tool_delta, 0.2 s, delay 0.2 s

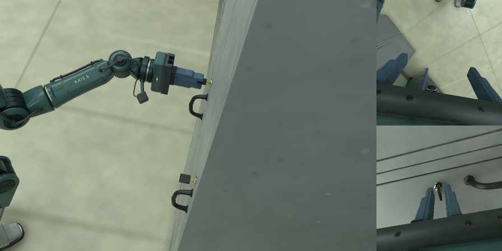R 143 866 778, 99 1 -15, -1 100 -1, 19. L -318 694 963, 0 100 0, -60 0 80, 110. Camera 1877, 11 80 58, 99 -13 0

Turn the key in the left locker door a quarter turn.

R500499506500500500497 L500500500
